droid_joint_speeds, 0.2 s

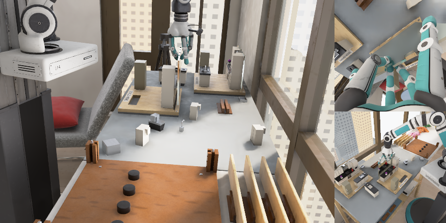R joints -42 26 99 2 53 -156, 468 374 204, 0 4 -100, -96 -29 -1, 4, tips 0 -9 146, 99 -32 140, 6 8 148, -6 8 147, -92 -30 144. Torso joints 762. Base. Camera 927 -975 518, -33 87 -37, 93 36 4

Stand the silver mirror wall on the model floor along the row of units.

[0.00, 0.08, -0.06, 0.03, 0.05, 0.00, 1.00, 0.000, 0.000, 0.000, 0.000, 0.000, 0.000, 0.000, 0.000, 0.000, 0.000, 0.000, 0.000, 0.000, 0.000, 0.000, 0.000, 0.000, 0.000, 0.00]
